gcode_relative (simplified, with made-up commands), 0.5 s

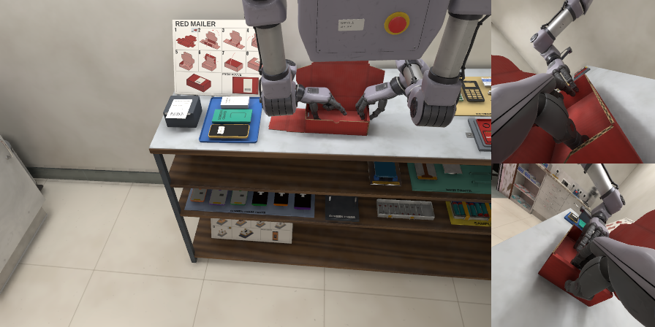R 299 -102 46, 2 20 -98, 6 98 20, 13, tips 14 33 124, 22 61 125, 5 61 124, -12 43 55, -28 40 51. L 310 24 40, -2 -50 -87, 4 86 -50, 55, tips 15 0 123, 25 -97 126, 5 -43 75, -11 -40 66, -27 -38 60. Base. Camera -861 133 987, 69 14 -71, 10 -99 -9

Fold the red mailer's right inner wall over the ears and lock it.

T1 G91 G1 X0.0 Y0.0 Z0.0 A0.0 B0.0 C0.0 S16.3
T1 M100 (thumb) 0.9 -2.1 1.0
T1 M100 (index) 0.4 2.3 1.0
T1 M100 (middle) 0.0 1.4 1.0
T1 M100 (ring) 0.2 -3.5 9.9
T1 M100 (little) 0.1 -2.2 6.8
T2 G91 G1 X0.0 Y0.0 Z0.0 A0.0 B0.0 C0.0 S70.4
